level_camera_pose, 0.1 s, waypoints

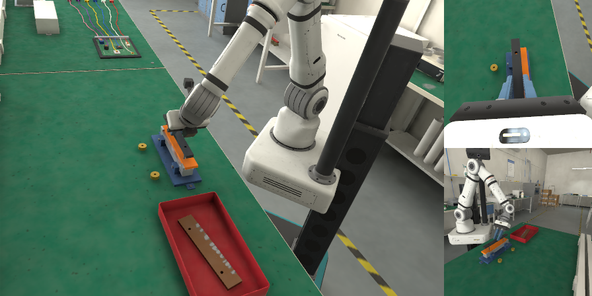R -44 583 859, -27 79 55, 91 1 42, 21. Base. Camera 689, 9 59 81, 99 -15 0
R489646465473579555591501542021 B500500500

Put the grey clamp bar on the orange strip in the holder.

R489647465473579555590501543000
